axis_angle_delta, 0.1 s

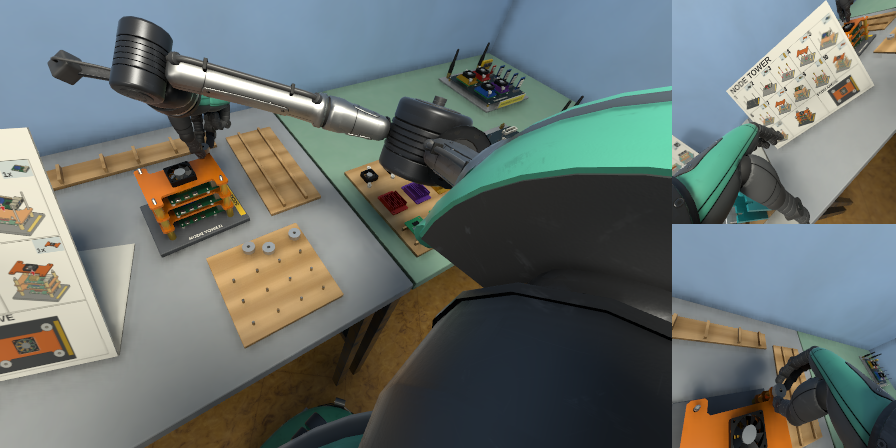R 564 -240 120, 2 -2 -100, 67 -74 3, 14, tips 14 32 124, 23 62 125, 6 61 124, -10 43 56, -22 42 51. L 383 371 213, 0 0 -100, -88 48 0, 96, tips 15 12 123, 21 -106 124, 4 -106 125, -13 -107 122, -28 -104 102. Base. Head -46 46. Camera 111 -58 484, 39 -50 -78, -71 -70 9

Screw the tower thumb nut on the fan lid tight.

right position: 0.1 -0.1 0.2; rotation: 0.00 0.05 1.00 14.5; gripper: 1.3; thumb: -0.1 0.0 0.0; index: 0.1 0.0 0.0; middle: 0.0 0.1 0.0; ring: 0.0 0.0 0.0; little: 0.0 0.0 0.0
left position: 0.0 0.0 0.0
base: 0.0 0.0 0.0
